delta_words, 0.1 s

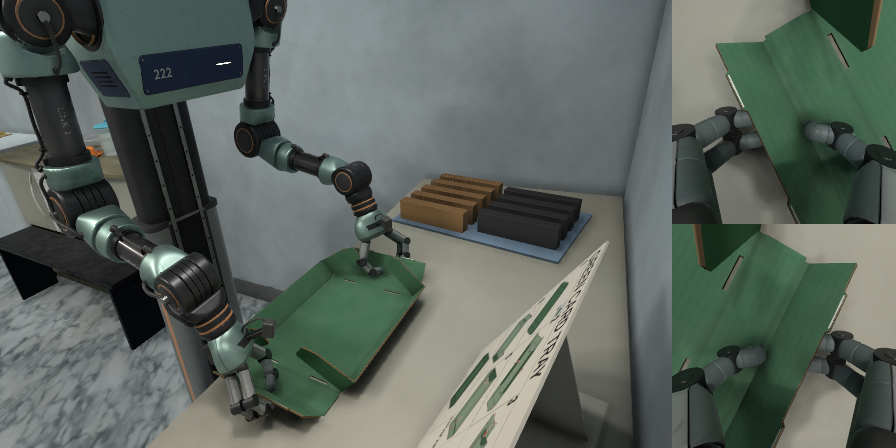R -157 540 496, 40 90 -15, -6 -14 -99, 32, tips 0 -25 129, 12 25 131, -12 23 130. L 80 539 860, 31 90 -30, -87 14 -47, 34, tips 0 27 129, 12 -25 131, -12 -23 130. Base. Camera 547, -4 43 90, 100 9 0

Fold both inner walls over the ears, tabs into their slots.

R right 2 down 2 away 5 tipnear 6 ccw 5 close 18t500504499i500496498m500499499 L left 5 down 2 near 5 tipaway 2 cw 5 tipright 5 close 7t500496498i500504499m500500499 B500500500
